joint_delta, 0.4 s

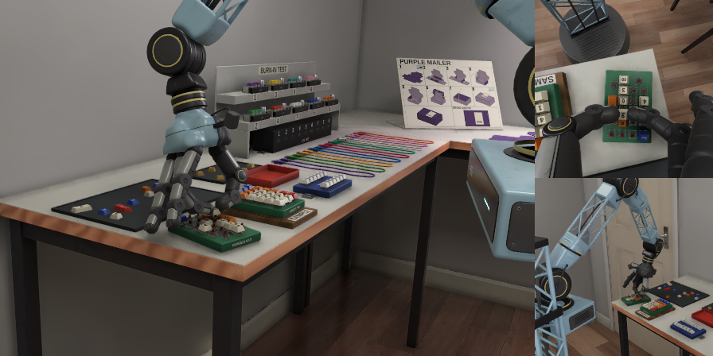R joints 25 39 23 110 -6 53 -59, 583 -28 39, -33 19 -92, 51 86 -1, 10, tips 0 -19 158, 30 110 168, 0 15 160, -30 112 168. Torso joints 454. Camera 286 900 340, 21 -95 -24, -97 -23 4

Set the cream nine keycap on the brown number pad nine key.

R497509497502497489501490t500502499i500500500m500497498r500505496
